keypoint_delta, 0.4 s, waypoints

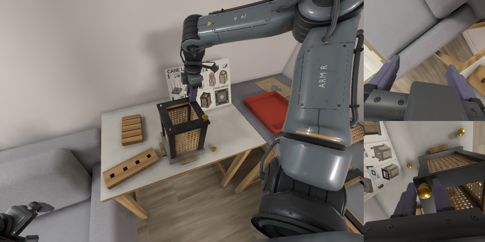R 43 419 524, 0 100 0, 29 0 -96, 33. L -469 556 55, -19 96 18, 45 -7 89, 94. Base. Head -63 48. Camera 683, 0 75 66, 100 0 0

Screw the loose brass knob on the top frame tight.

R500500499470499471528499532 L500500500500500500500500500 B500500500
